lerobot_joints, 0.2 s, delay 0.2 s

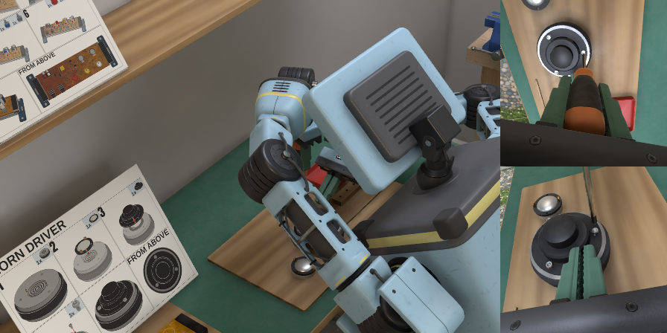R joints 109 54 -81 111 123 -47 -52, 489 -95 80, -1 84 -54, 100 2 0, 3. L joints 156 0 -106 71 -53 88 137, 509 -46 217, -2 0 -100, 95 -32 -2, 29. Torso joints 312. Base. Camera -457 1145 1360, 55 -58 -60, -76 -64 -7
{"right_j1.pos": 108.8, "right_j2.pos": 54.4, "right_j3.pos": -80.7, "right_j4.pos": 110.6, "right_j5.pos": 122.6, "right_j6.pos": -47.2, "right_j7.pos": -52.3, "right_grip.pos": 3, "left_j1.pos": 156.5, "left_j2.pos": 0.2, "left_j3.pos": -106.0, "left_j4.pos": 71.5, "left_j5.pos": -52.9, "left_j6.pos": 88.0, "left_j7.pos": 136.9, "left_grip.pos": 26, "t1.pos": 311.9, "forward.pos": 0.0, "left.pos": 0.0, "turn_left.pos": 0.0}

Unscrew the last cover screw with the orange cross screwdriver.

{"right_j1.pos": 119.4, "right_j2.pos": 50.2, "right_j3.pos": -84.0, "right_j4.pos": 109.8, "right_j5.pos": 117.9, "right_j6.pos": -57.3, "right_j7.pos": -46.9, "right_grip.pos": 20, "left_j1.pos": 157.2, "left_j2.pos": 8.4, "left_j3.pos": -102.4, "left_j4.pos": 76.7, "left_j5.pos": -55.4, "left_j6.pos": 92.3, "left_j7.pos": 134.5, "left_grip.pos": 0, "t1.pos": 311.3, "forward.pos": -0.1, "left.pos": 0.1, "turn_left.pos": 0.0}
